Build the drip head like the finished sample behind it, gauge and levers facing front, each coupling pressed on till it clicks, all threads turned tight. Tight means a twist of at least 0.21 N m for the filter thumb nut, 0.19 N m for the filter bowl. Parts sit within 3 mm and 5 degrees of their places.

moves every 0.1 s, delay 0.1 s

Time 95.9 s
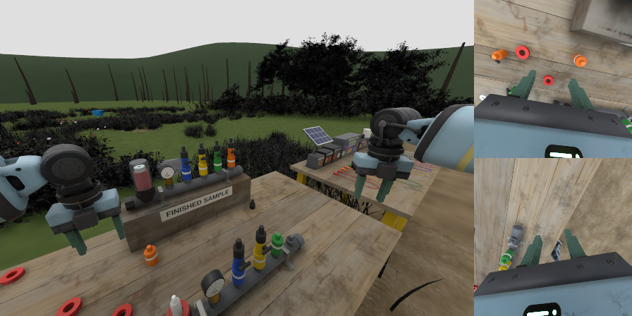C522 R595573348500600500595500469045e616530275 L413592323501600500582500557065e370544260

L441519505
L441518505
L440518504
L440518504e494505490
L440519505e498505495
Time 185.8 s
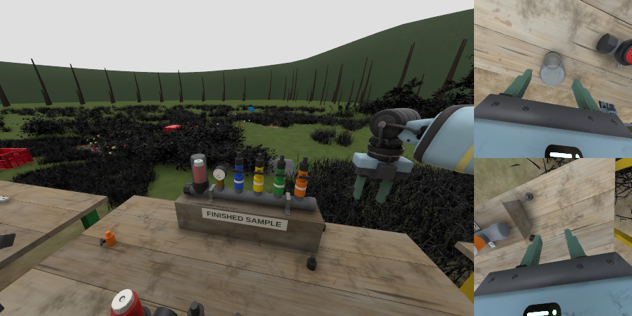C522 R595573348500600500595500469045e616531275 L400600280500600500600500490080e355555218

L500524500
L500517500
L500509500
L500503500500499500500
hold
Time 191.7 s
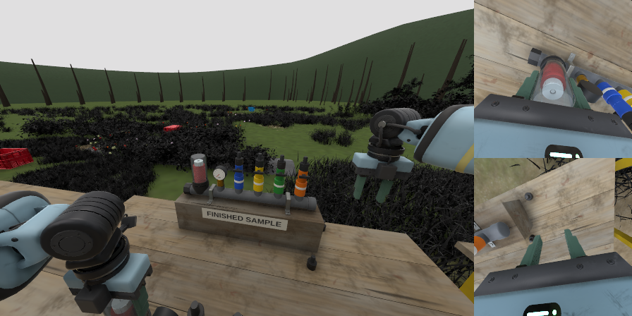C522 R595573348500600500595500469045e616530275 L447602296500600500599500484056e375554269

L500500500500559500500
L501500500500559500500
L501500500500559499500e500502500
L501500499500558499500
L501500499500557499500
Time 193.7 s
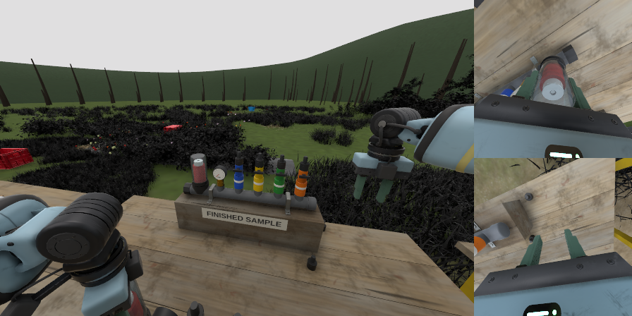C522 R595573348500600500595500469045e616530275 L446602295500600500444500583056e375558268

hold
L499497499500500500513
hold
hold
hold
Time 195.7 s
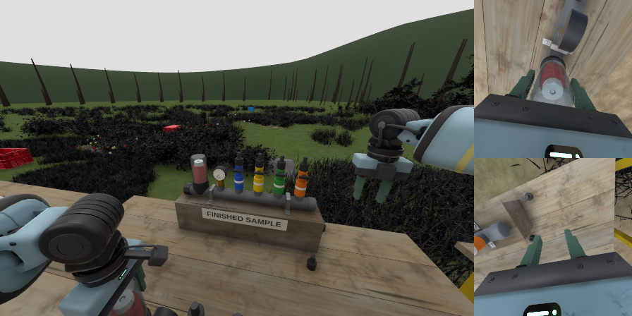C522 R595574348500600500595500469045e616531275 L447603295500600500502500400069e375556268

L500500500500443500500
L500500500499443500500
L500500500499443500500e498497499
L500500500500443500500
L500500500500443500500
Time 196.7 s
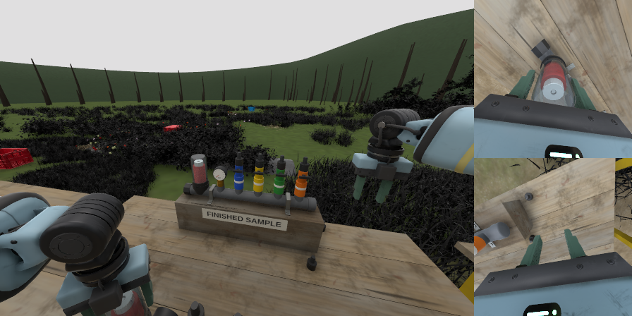C522 R595574348500600500595500469045e616531275 L447603295500600500583500555069e375554268

L500500500500476500484
L500500500500489500500
hold
hold
hold
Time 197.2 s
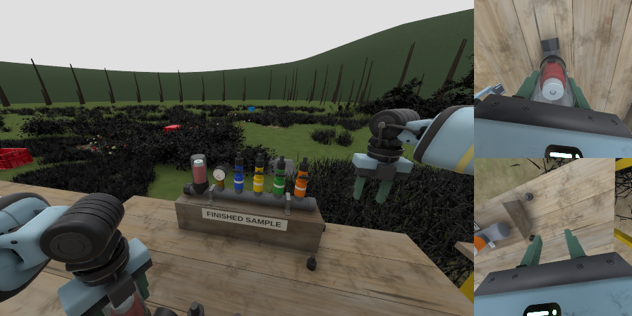C522 R595574348500600500595500469045e616531275 L447603295500600500555500584056e375554268

L500500499500500500496
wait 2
L500500499500524500500
L499500499500548500500e499499499
L499500499500557500500
L500500499500558500500
L500500499500558500500
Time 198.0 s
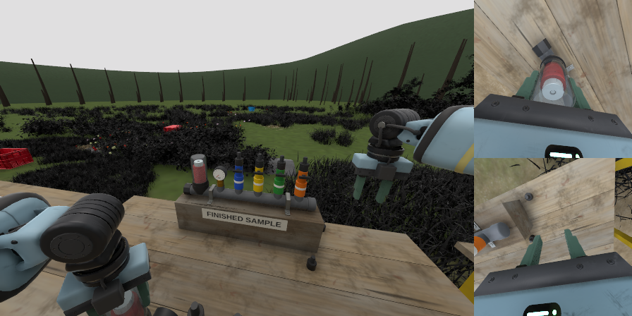C522 R595574348500600500595500469045e616531275 L446603295500600500590500543056e375554268

L500500499500558500500e499500500
L500500499500558500500
L499500499500558500500
L499500499500558500500e499501499
L500500499500558500500
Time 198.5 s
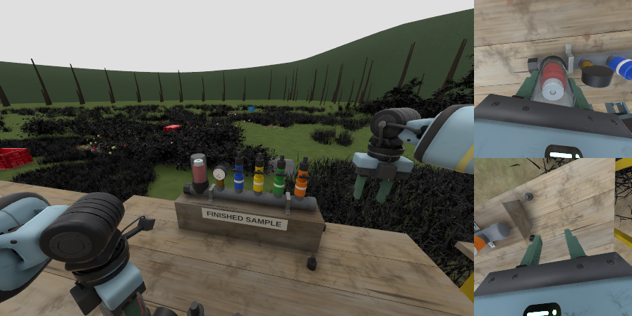C522 R595573348500600500595500469045e616530275 L447603295499600500581500441056e375555268

L500500499500558500500
L500500499500558499500e499501499
L500500499500558499500
L500500499500557499500
L500500499500558499500e498500498
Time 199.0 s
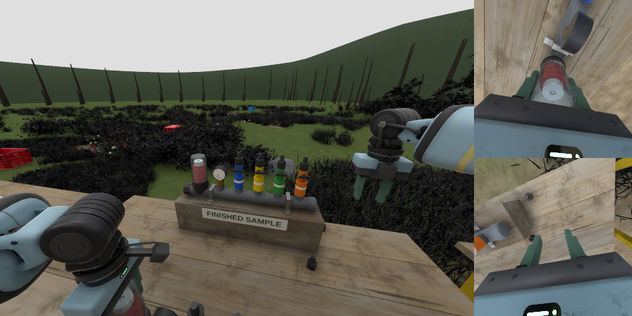C522 R595573348500600500595500469045e616531275 L446603295499600500487500401056e375556268

L500500499500558499500
L500500499500558499500
L500500499500557499500
L500500499500557499500e498500498
L500500499500558499500
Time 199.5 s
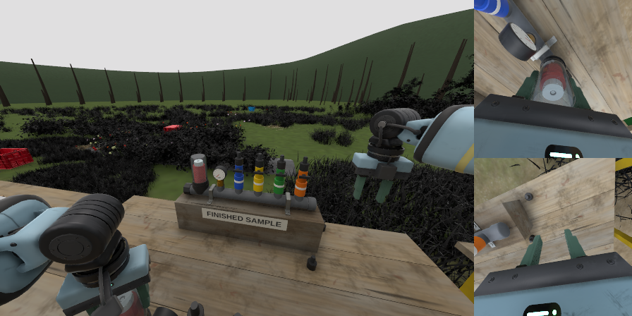C522 R595573348500600500595500469045e616531275 L447603295499600500407500464056e375557268

L500500499500558499500
L500500499500557499500e500500499
L500500499500556499500
L500500499500545500500
L500500499500531500500
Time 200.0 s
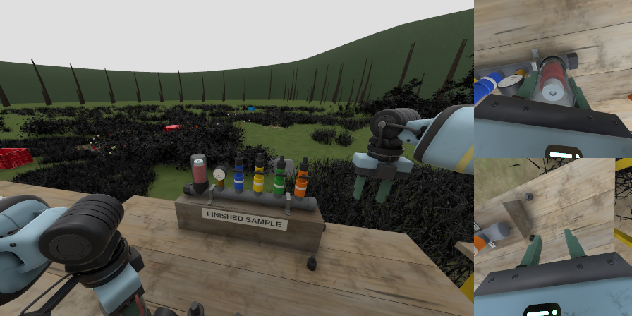C522 R595573348500600500595500469045e616531275 L447603295500600500423500564056e375557268

L500500499500517499500
hold
hold
L500500499500500500513
hold
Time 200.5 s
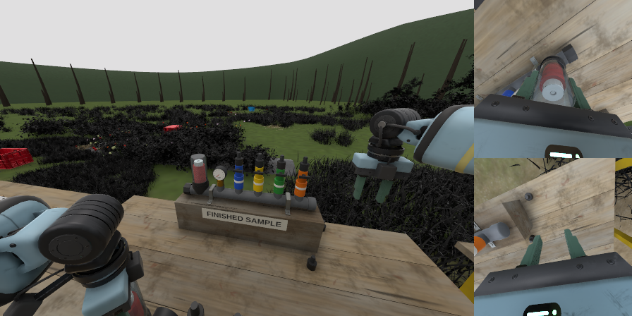C522 R595573348500600500595500469045e616531275 L447603295500600500445500584056e375558268

hold
hold
L500500500500497499500
L500500500500478499500
L500500500500456500500e500497500
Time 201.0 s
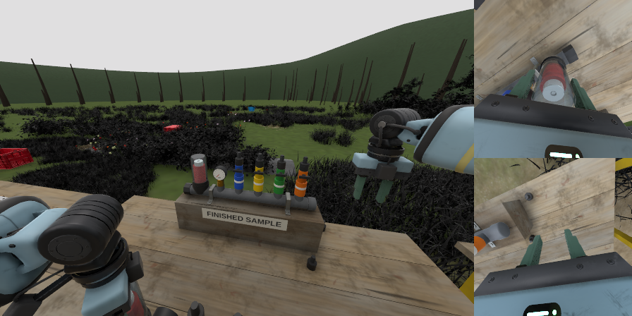C522 R595573348500600500595500469045e616531275 L447603295500600500444500583069e375558268

L500500501499446500500
L500500500499444500500
L500500500500443500500e500497500
L500500500500443500500
L500500500500443500500
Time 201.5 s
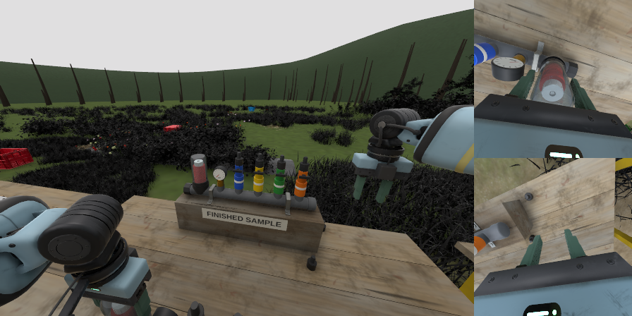C522 R595573348500600500595500469045e616531275 L447603295500600500400500502069e375557268

L500500500499443500500
L500500500499443500500e501498501
L500500500500443500500
L500499500500443500500
L500500500500443500500e500497500
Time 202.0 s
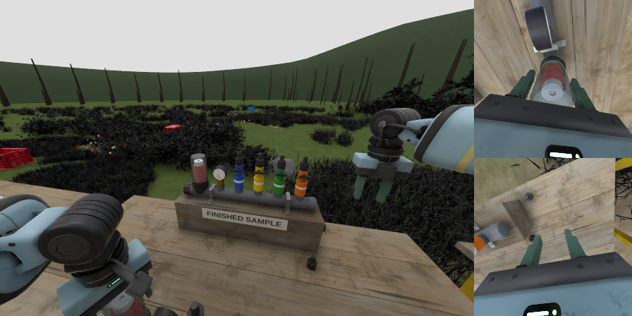C522 R595573348500600500595500469045e616530275 L447603295500600501450500414069e375556268

L500501500499444500500
L500500500499443500500
L500500500500443500500
L500500500500443500500e501496500
L500500500500443500500
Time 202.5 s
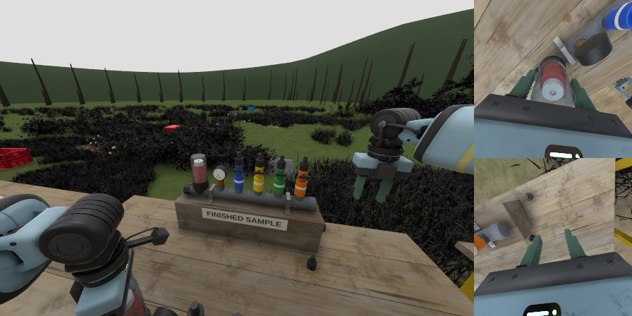C522 R595573348500600500595500469045e616530275 L447603295500600500552500414069e375556268

L500499500500443500500
L500500500499443500500
L500500500500443499500e500496499
L500500500500443500500
L500500500500444500500
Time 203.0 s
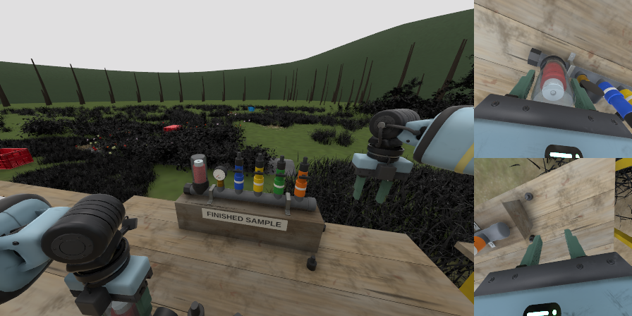C522 R595574348500600500595500469045e616531275 L447603295500600500600500504069e375555268

L500500500500445500500
L500500500500455500500
L500500500500468500484
L500500500500483499500
L500500500500494499500
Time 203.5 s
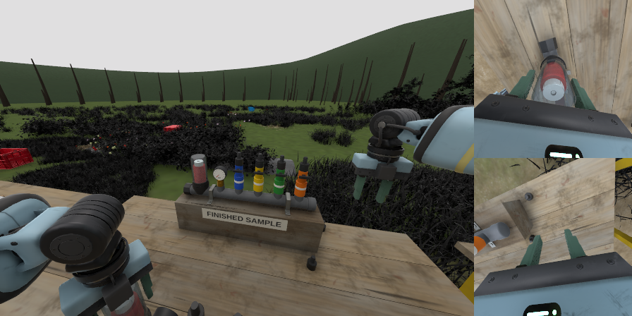C522 R595573348500600500595500469045e616531275 L447603295500600500560500580063e375555268

L499500499500499500500
hold
L499500499500501500496
Le499496499
hold
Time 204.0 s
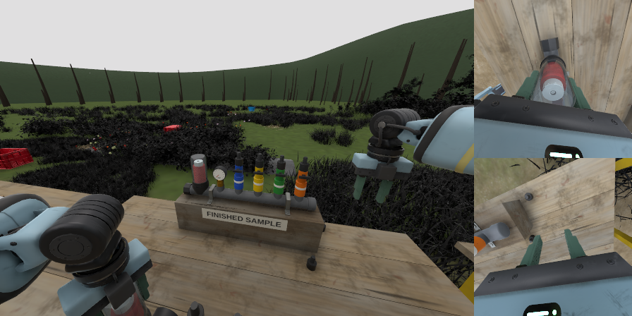C522 R595574348500600500595500469045e616531275 L447603295500600500556500583056e375555268

hold
L499500499500524500500
L499500499500548500500
L499500499500557500500
L499500500500557500500e500500500
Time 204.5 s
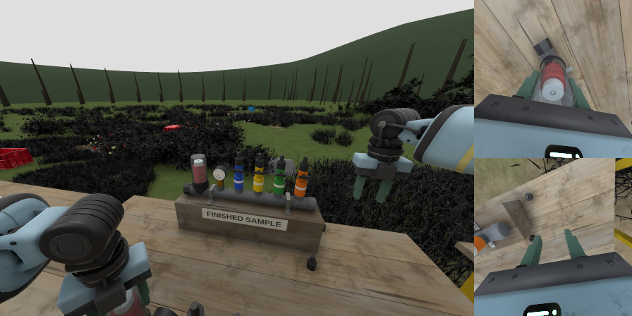C522 R595573348500600500595500469045e616531275 L447603295500600500586500551056e375555268

L499500500500557500500
L499500500500558500500
L499500500500558500500e500500500
L500500500501557500500
L500500500501557500500
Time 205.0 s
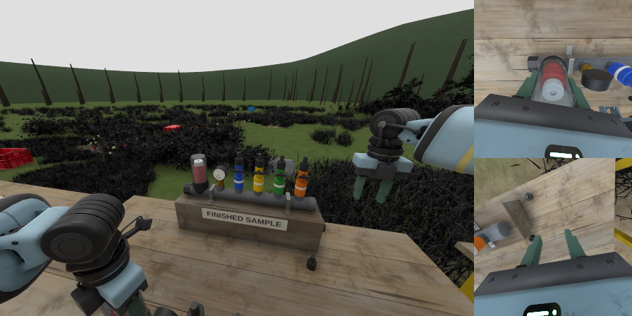C522 R595573348500600500595500469045e616531275 L447603295500600500586500449056e375555268

L500500500501557500500
L500500500501557500500e499499499
L500500500501557500500
L500500500501557499500
L500500499501557499500
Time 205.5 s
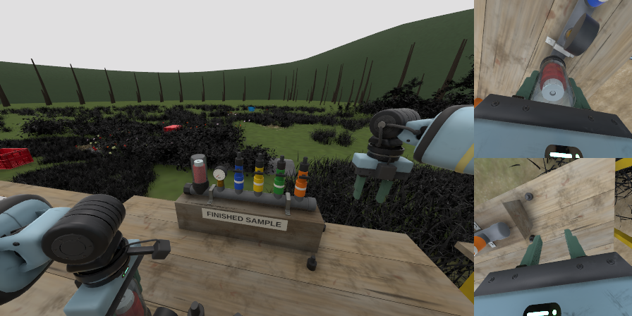C522 R595573348500600500595500469045e616531275 L446603295499600500496500400056e375556269

L500500499501557499500e500501499
L500500499500557499500
L500500499500557499500e498500498
L500500499500557499500
L500500499500557499500
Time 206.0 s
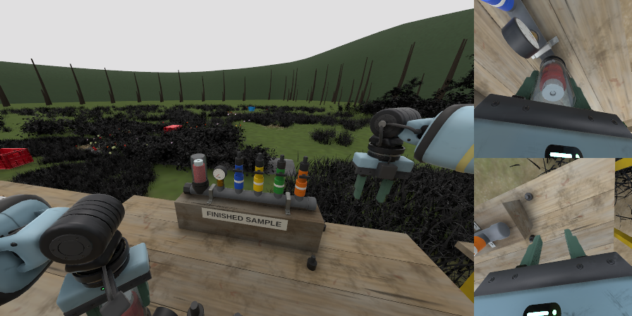C522 R595573348500600500595500469045e616531275 L446603295499600500411499455056e375557268

L500500499500557499500e498500498
L500500499500557499500
L500500499500557499500
L500500499500556499500
L500500499500544499500e498499498
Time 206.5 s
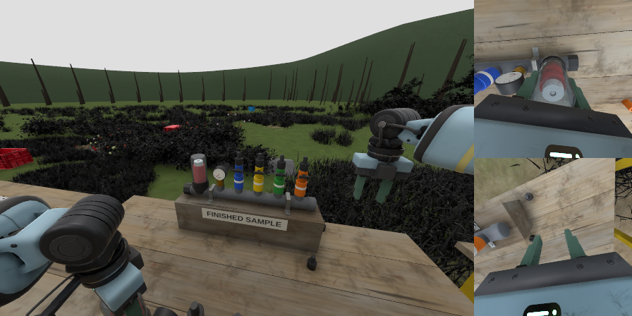C522 R595573348500600500595500469045e616531275 L447603295500600500418499557056e375558268

L500500499500530499500
L499500499500515499500
hold
hold
hold
L500500499500500499513
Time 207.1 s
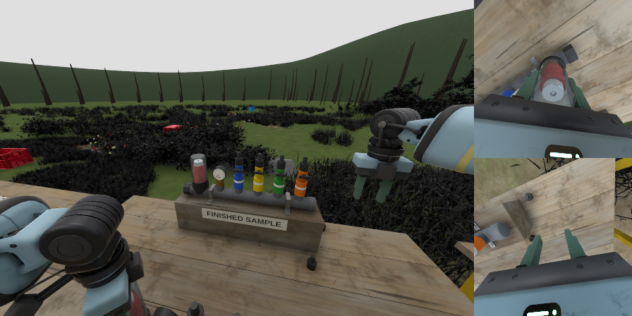C522 R595573348500600500595500469045e616531275 L447603295500600500445500583056e375557268

hold
hold
hold
L500500500500489500500
L500500500499467500500
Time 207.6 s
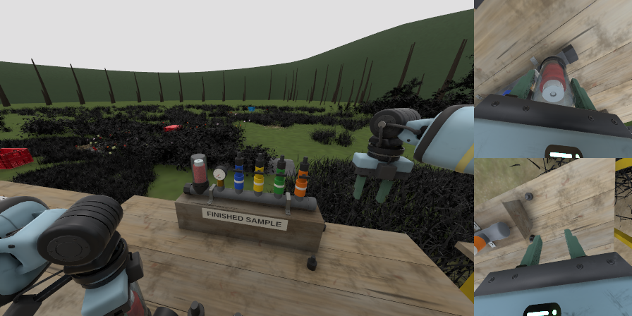C522 R595573348500600500595500469045e616531275 L447603295501600501443500582069e375558268

L500500500499450500500
L500500500500444500500e500497500
L500500500500443500500
L500500500500443500500
L500500500500443500500
